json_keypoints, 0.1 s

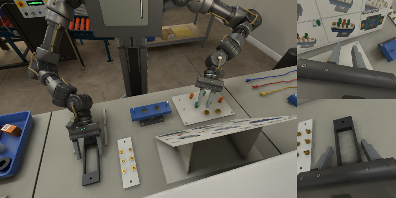R 661 -140 848, 75 17 -64, 22 -97 0, 74. L 473 355 916, 72 -26 -64, -34 -94 0, 28. Camera 867 91 1429, -64 2 -76, 2 100 0
{"right": {"points": [571.2, -160.6, 924.6, 650.6, -94.3, 847.7, 671.6, -186.0, 847.8]}, "left": {"points": [386.4, 387.2, 992.7, 464.5, 332.7, 915.7, 481.1, 378.1, 915.7]}}

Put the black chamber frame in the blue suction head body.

{"right": {"points": [570.2, -160.9, 914.3, 649.8, -94.6, 837.5, 670.8, -186.2, 837.7]}}
